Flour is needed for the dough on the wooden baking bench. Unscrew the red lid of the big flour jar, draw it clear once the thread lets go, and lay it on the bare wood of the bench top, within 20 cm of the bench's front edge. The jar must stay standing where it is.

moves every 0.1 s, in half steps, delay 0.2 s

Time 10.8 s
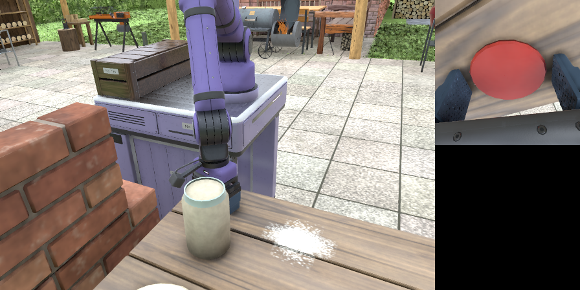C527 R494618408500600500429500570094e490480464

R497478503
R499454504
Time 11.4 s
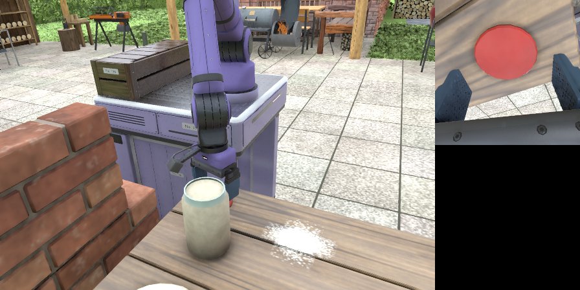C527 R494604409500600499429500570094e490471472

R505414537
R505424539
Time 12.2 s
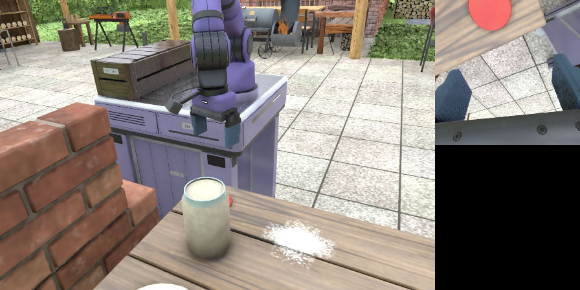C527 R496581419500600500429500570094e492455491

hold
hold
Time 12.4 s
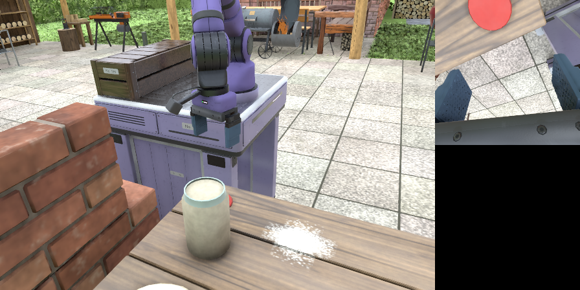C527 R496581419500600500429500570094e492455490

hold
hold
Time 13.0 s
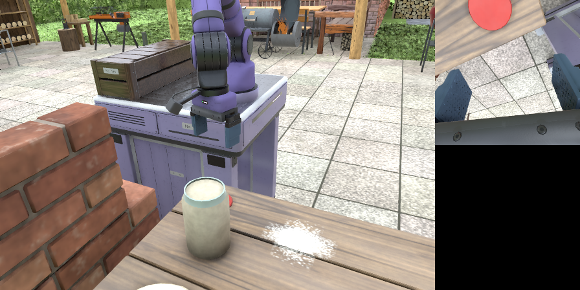C527 R496581419500600500429500570094e492455490

hold
hold
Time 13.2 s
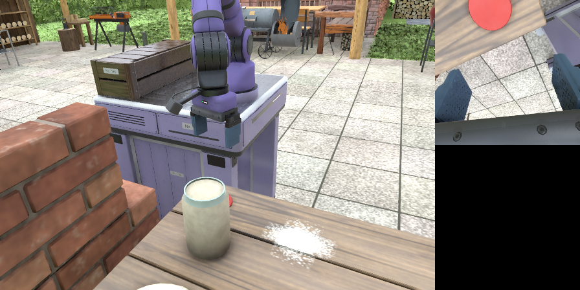C527 R496581419500600500429500570094e492455490

hold
hold
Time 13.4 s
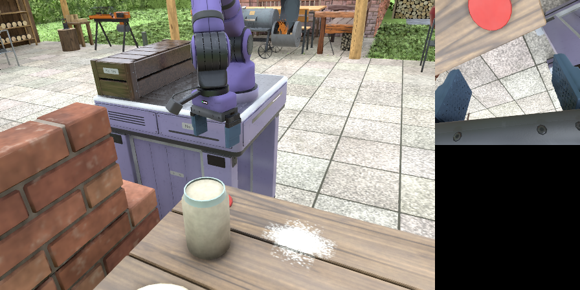C527 R496581419500600500429500570094e492455490

hold
hold
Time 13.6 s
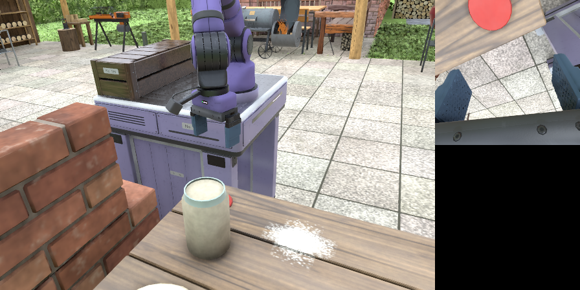C527 R496581419500600500429500570094e492455490

done
